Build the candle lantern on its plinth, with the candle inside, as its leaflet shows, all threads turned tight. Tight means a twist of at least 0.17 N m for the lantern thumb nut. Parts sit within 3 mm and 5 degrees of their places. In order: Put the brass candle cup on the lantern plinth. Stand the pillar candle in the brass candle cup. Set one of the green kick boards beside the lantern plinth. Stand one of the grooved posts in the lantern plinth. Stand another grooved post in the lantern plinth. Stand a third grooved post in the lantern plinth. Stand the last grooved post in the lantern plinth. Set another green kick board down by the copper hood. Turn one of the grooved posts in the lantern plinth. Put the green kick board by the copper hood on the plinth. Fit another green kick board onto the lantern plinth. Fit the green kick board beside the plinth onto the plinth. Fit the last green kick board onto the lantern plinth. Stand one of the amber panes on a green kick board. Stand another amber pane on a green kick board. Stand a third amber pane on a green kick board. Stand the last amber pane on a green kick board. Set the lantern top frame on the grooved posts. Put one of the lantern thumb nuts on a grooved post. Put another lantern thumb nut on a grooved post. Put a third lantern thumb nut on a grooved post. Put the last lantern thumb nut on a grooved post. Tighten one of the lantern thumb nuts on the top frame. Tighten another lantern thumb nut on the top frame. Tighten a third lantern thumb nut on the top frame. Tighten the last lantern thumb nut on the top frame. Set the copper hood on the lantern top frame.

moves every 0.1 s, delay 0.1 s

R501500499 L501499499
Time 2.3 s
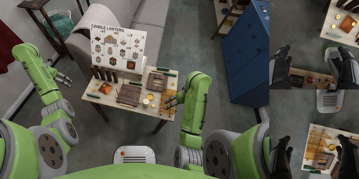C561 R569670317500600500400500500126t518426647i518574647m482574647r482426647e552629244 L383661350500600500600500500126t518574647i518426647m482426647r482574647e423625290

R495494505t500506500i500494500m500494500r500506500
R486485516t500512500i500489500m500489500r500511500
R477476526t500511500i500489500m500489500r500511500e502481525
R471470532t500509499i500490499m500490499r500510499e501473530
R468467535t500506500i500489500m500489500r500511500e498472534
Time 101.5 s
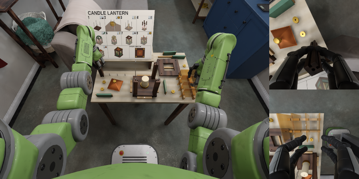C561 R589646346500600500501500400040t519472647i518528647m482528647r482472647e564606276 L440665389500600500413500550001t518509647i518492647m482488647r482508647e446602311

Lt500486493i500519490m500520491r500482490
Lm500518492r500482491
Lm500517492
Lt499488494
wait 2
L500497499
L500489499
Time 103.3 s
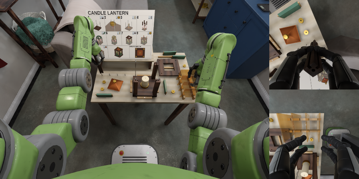C561 R589646346500600500501500400040t519472647i518528647m482528647r482472647e564606276 L443651388500600501410500544000t519507646i518493646m482492646r482507645e448598311

L544466492500474500500
L546463492500473500500
L547462492500473499500
L546461492500472499500
L546462492500472499500
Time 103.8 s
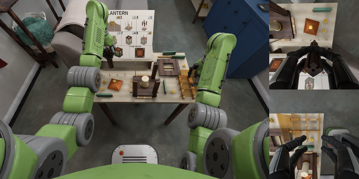C561 R589646346500600500501500400040t519472647i518528647m482528647r482472647e564606276 L465634385500600502400500500000t519507646i518493646m482492646r482507645e457593310

L546462492500472500500
L546462492500473499500
L546463492500473499500
L546465492500473500500
L544470492500475500500
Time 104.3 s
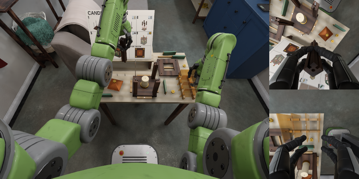C561 R589646346500600500501500400040t519472647i518528647m482528647r482472647e564606276 L489615382500600502412501452000t519507646i518493646m482492646r482507645e469582311

L540478492500478499500
Re500501502 L527494494500485499500e513487498
L514508496500491499500e507500498
R498498499 L504510498501495499500i501519490m501517491r501483491e502506499
hold
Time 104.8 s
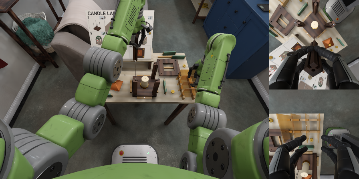C561 R589647346500600500501500400040t519472647i518528647m482528647r482472647e563606277 L504611379499600502430500429000t519507646i518493646m482492646r482507645e478574311

L498499498i501519491m501517492r501483492
L498499497500501500500i501519491m501517492r501483492
L499499498i501518491m501517492r501483492
Li501518490m501517491r501482491
Li501518490m501517491r501482491
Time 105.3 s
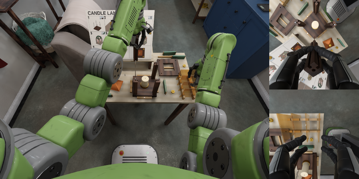C561 R589646346500600500501500400040t519472647i518528647m482528647r482472647e564606277 L505611379499600502430501428000t519507646i518493646m482492646r482507646e479575310

Li501518490m501517491r501482491
Li501518491m501517492r501482491
L498499498i501518491m501517492r501482491
L497499498i501518491m501517492r501482491
Li501518491m502517492r502482491
Li502518490m502517491r502482491
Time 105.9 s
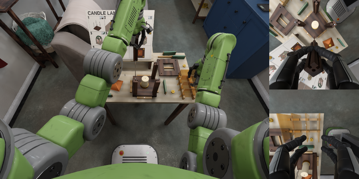C561 R589646346500600500501500400040t519472647i518528647m482528647r482472647e564606277 L504611379499600502430501429000t519507646i518493646m482492646r482507646e478575310

Li502518490m502517491r502482491
Li502518490m502517491r502482491
Lt498488495i502518491m502517492r502482491
L499500499500499500500i502518491m502517492r502482491
L499502499i502518491m502517492r502482491
L499505499t499488494i502518491m502517492r502483491
L499507498i502518490m502517491r502483491
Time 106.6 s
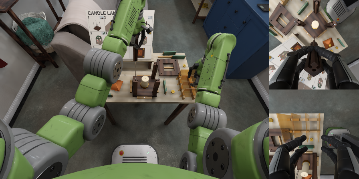C561 R589646346500600500501500400040t519472647i518528647m482528647r482472647e564606277 L504612380499600502431501428000t518507646i518493646m482492646r482507646e479575310

L499508498i502518490m502517491r502483491
L499506498500500500500i502518490m502517491r502483491
Li502518490m502517491r502483491
Li502518491m502517492r502483491
Li502518491m502517492r502483491
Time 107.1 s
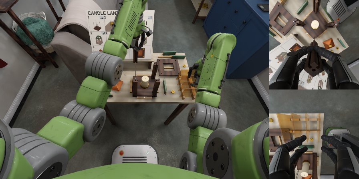C561 R589646346500600500501500400040t519472647i518528647m482528647r482472647e564606277 L504615380499600502431501428000t519507646i518493646m482492646r482507646e479578310

Li502518491m502517492r502483491
L499506499i502518490m502517491r502483491
L499518499i502518490m502517491r502483491e500511501
L498530498i502518490m502517491r502483491e499517499
L498535498500500500500i502518490m502517491r502483491e498520496
L498537498i502518491m502517492r502483491
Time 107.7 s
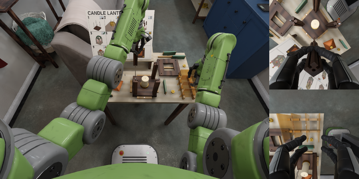C561 R589646346500600500501500400040t519472647i518528647m482528647r482472647e564606277 L504624380499600501431500428000t519507646i518493646m482492646r482507646e478582309

L499537499i502518491m502517492r502483491
L499538498i502518491m502517492r502483491
L499538498i502518490m502517491r502483491
L499538498i502518490m502517491r502483491
L499538499i502518491m502517492r502483492
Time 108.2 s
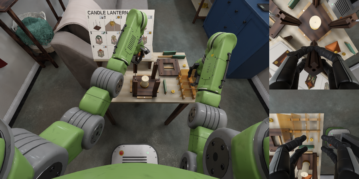C561 R589646346500600500501500400040t519472647i518528647m482528647r482472647e564606277 L504644380499600501431500428000t519507646i518493646m482492646r482507646e478595308

L499535499i502518491m502517492r502483492
L499528499i502518491m502517492r502483492
L499519498i502518491m502517492r502483491
Li502518491m502517492r502483491
Li502518491m502517492r502483491
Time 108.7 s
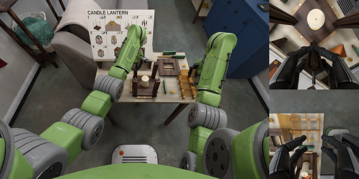C561 R589646346500600500501500400040t519472647i518528647m482528647r482472647e564606277 L504659379499600501431500428000t519507646i518493646m482492646r482507646e477604307

Li502518490m502517491r502483491
Li502518490m502517491r502483491
Lt499494497i501510496m501509496r501491496
Lt500500501i500500501m500500501r500499500
Lt500501500i500499500m500499500r500501500
Lt500501500i500499500m500499500r500501500
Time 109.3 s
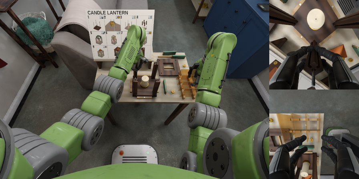C561 R589646346500600500501500400040t519472647i518528647m482528647r482472647e564606277 L504659379499600502431500428000t519508647i518492647m482490647r482508646e477604306

L499500499t500502499i500498499m500498499r500502499
Lt500503499i500498499m500498499r500502499
Lt500510500i500491500m500491500r500509500
Lt500511500i500488500m500490500r500513500
Lt500508501i500491501m500493501r500509501
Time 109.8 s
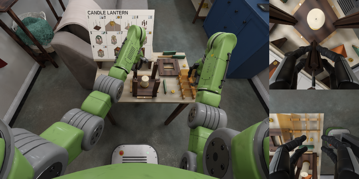C561 R589646346500600500501500400040t519472647i518528647m482528647r482472647e564606277 L504659380499600502431500428013t519515646i518486646m482485646r482514646e477604307

Lt500503500i500496500
hold
Lr500499500
L499490498r500499500
L499475499
L498460499
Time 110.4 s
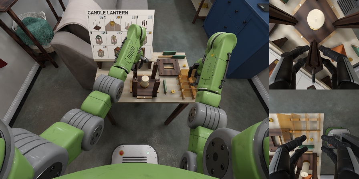C561 R589646346500600500501500400040t519472647i518528647m482528647r482472647e564606277 L504656379499600502431500428025t519520647i518480646m482480647r482520646e477604306

L498450498500498500500
L491449493499495500500
L480455485499491500500
L467468477499488500500
L458482471499486500500
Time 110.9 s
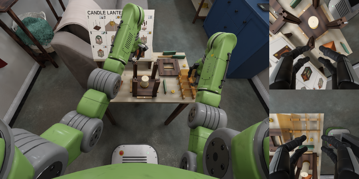C561 R589646346500600500501500400040t519472647i518528647m482528647r482472647e563606277 L499633376499600502437501422025t519520647i518480646m482480647r482520646e475594306

L453495468499486500500
L452505467498486500500
L453512467498486500500
L454518468498486501500
L456524469498486501500
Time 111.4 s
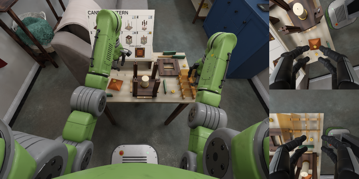C561 R589646346500600500501500400040t519472647i518528647m482528647r482472647e564606277 L476633360500600502458502409025t519520647i518480646m482480647r482520646e463599291

L458529471498486500500
L461534473499486500500
L464540475499486501500
L470544479499486501500
L476549483499486500500
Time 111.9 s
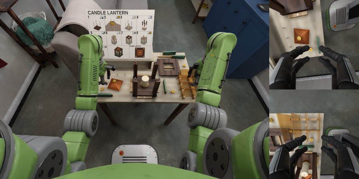C561 R589646347500600500501500400040t519472647i518528647m482528647r482472647e564606277 L456650347499600501482501402025t519520647i518480646m482480647r482520646e455613276

L484547488499488500500
L491542493499490500500
L497529496500494500500
L499513498
hold
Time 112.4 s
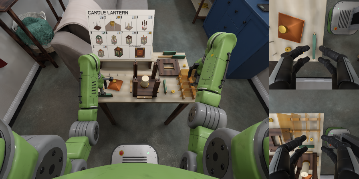C561 R589646347500600500501500400040t519472647i518528647m482528647r482472647e564606277 L451671343500600500499500400025t519520647i518480646m482480647r482520646e452630269

hold
hold
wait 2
L501500500
hold
hold
